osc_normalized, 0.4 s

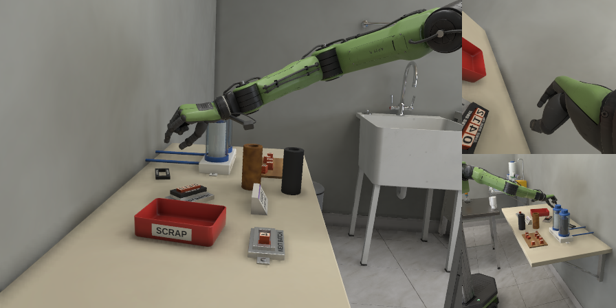R 504 -646 145, 34 -49 -80, 89 -10 44, 18, tips 15 24 124, 15 70 126, 7 43 74, -10 40 66. Base. Camera 1056 238 376, -62 -74 -24, -77 64 4

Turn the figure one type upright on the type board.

[-0.026, -0.002, 0.017, 0.001, -0.007, 0.000, 0.63, 0.000, 0.000, 0.000, 0.000, 0.000, 0.000, 0.000, 0.000, 0.000, 0.000, 0.000, 0.000, -0.570, 0.003, -0.020]
